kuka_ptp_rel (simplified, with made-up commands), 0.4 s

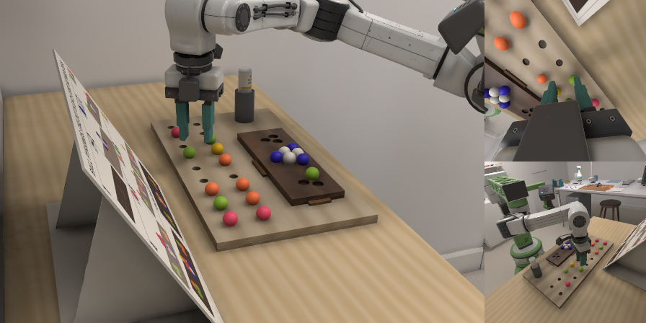R joints 30 105 -83 83 105 -99 -18, 925 64 72, -1 1 -100, 96 -29 -1, 35. Torso joints 197. Camera 954 1120 532, -10 -89 -44, -99 10 1

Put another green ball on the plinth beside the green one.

PTP_REL {A1 -0.86, A2 -1.20, A3 -0.67, A4 -2.89, A5 -1.53, A6 0.13, A7 -2.31}
